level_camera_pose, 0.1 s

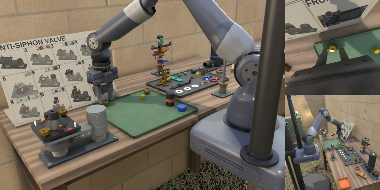R -162 408 989, 0 100 1, 75 -1 66, 38. Base. Camera 443, -2 37 93, 100 4 0
R460602497500600501575499566038 B500500500

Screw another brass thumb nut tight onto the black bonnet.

R460604497
